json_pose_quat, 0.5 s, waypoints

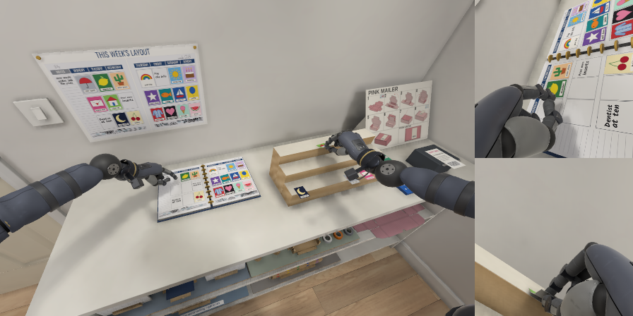R 613 -429 178, 70 10 -71, 70 10 71, 0, tips 16 42 123, 17 53 125, 6 44 68, -10 40 60, -21 40 54. L 625 207 49, 2 -2 -100, -74 68 -3, 0, tips 33 -78 94, 29 -110 122, 6 -41 64, -10 -37 59, -22 -38 54. Base. Head -9 42. Camera 133 -13 605, 73 -11 -67, -15 -99 0
{"right": {"position": [0.613, -0.429, 0.178], "rotation": [0.251, 0.605, 0.698, 0.289], "gripper": 0.000, "thumb": [0.016, 0.042, 0.123], "index": [0.017, 0.053, 0.125], "middle": [0.006, 0.044, 0.068], "ring": [-0.010, 0.040, 0.060], "little": [-0.021, 0.040, 0.054]}, "left": {"position": [0.625, 0.207, 0.049], "rotation": [0.006, -0.402, 0.916, -0.014], "gripper": 0.000, "thumb": [0.033, -0.078, 0.094], "index": [0.029, -0.110, 0.122], "middle": [0.006, -0.041, 0.064], "ring": [-0.010, -0.037, 0.059], "little": [-0.022, -0.038, 0.054]}, "base": [0.000, 0.000, 0.000], "head": [-0.155, 0.735]}

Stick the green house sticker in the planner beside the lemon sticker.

{"right": {"position": [0.611, -0.378, 0.218], "rotation": [0.252, 0.605, 0.698, 0.289], "thumb": [0.016, 0.051, 0.120], "index": [0.018, 0.044, 0.122], "middle": [0.006, 0.045, 0.064], "ring": [-0.010, 0.042, 0.056], "little": [-0.021, 0.041, 0.051]}, "left": {"position": [0.624, 0.208, 0.049], "rotation": [0.009, -0.401, 0.916, -0.017], "thumb": [0.032, -0.078, 0.095], "index": [0.029, -0.109, 0.122], "little": [-0.022, -0.038, 0.055]}, "base": [0.000, 0.000, 0.001], "head": [-0.141, 0.736]}
